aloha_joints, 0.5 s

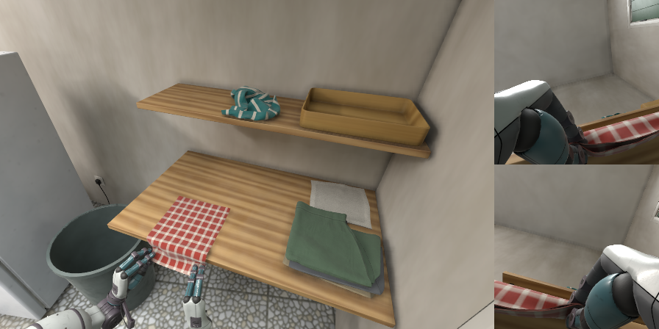R joints 22 7 -18 59 5 82 6, 618 -100 741, 91 34 24, -22 -9 97, 0, tips 21 47 155, 30 65 156, 5 62 154. L joints 24 9 -22 56 7 85 5, 617 99 729, 90 -37 24, 23 -8 -97, 0, tips 22 -46 154, 31 -64 155, 7 -61 155. Torso joints 502. Base. Camera 246 -393 1504, 78 26 -57, 33 -94 2
[0.415, 0.160, -0.390, 0.971, 0.129, 1.482, 0.093, 0.00, 0.022, -0.046, 0.154, 0.031, -0.064, 0.155, 0.007, -0.061, 0.155, 0.376, 0.129, -0.314, 1.037, 0.081, 1.432, 0.107, 0.00, 0.021, 0.047, 0.155, 0.030, 0.065, 0.156, 0.005, 0.062, 0.154, 0.502, 0.000, 0.000, 0.000]

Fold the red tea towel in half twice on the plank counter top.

[0.274, 0.247, -0.376, 1.301, 0.099, 1.148, 0.010, 0.00, 0.024, -0.068, 0.147, 0.029, -0.048, 0.149, 0.007, -0.056, 0.152, 0.243, 0.215, -0.320, 1.337, 0.062, 1.118, 0.027, 0.00, 0.023, 0.070, 0.147, 0.029, 0.049, 0.150, 0.006, 0.058, 0.152, 0.501, 0.000, 0.000, 0.000]
